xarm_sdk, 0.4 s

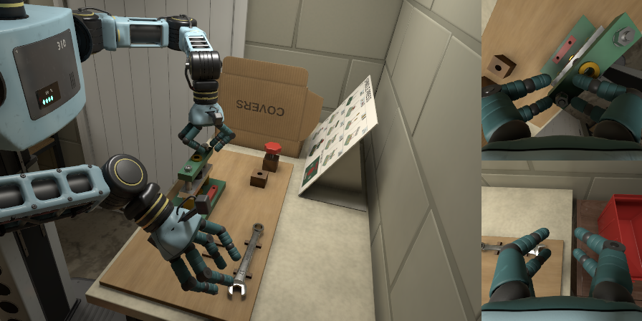R 530 -288 992, 76 -9 -65, -12 -99 0, 35, tips 19 -25 131, 19 26 131, -19 26 131, -19 -25 131. L 439 82 992, 8 -15 -99, -87 -49 0, 25, tips 19 20 109, 19 -20 109, -19 -21 109, -19 21 109. Base. Camera 563 -669 1443, -4 85 -52, 99 9 7
right.set_servo_cartesian([529.5, -288.0, 991.9, -179.6, -49.6, -6.9])
right.set_gripper_position(264)
right.move_thumb(18.5, -25.3, 131.0)
right.move_index(18.6, 25.6, 131.3)
right.move_middle(-18.6, 26.0, 131.4)
right.move_ring(-18.6, -25.4, 131.2)
left.set_servo_cartesian([438.6, 82.4, 992.1, 179.8, -9.7, -60.8])
left.set_gripper_position(187)
left.move_thumb(18.6, 20.5, 109.2)
left.move_index(18.6, -20.3, 109.2)
left.move_middle(-18.6, -20.5, 109.1)
left.move_ring(-18.6, 20.8, 109.1)
base.move(0.0, 0.0, 0.0)

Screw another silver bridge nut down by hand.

right.set_servo_cartesian([529.6, -288.1, 992.0, -179.7, -49.6, -6.9])
right.set_gripper_position(268)
right.move_thumb(18.5, -25.9, 131.5)
right.move_index(18.6, 26.8, 131.5)
right.move_middle(-18.6, 26.7, 131.6)
right.move_ring(-18.6, -25.3, 131.3)
left.set_servo_cartesian([450.0, 102.0, 991.9, 180.1, -10.1, 4.6])
left.move_thumb(18.6, 20.6, 109.3)
left.move_index(18.6, -20.2, 109.4)
left.move_middle(-18.6, -20.4, 109.3)
